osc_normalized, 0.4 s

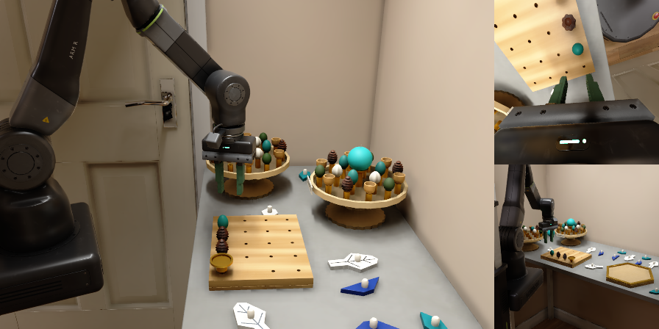R 470 -43 114, 0 0 -100, -81 58 0, 34. Base. Camera 149 -915 559, 35 85 -39, 92 -39 -1

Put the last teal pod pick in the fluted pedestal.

[-0.175, -0.181, -0.118, 0.000, 0.000, 0.000, 0.39, 0.000, 0.000, 0.000]
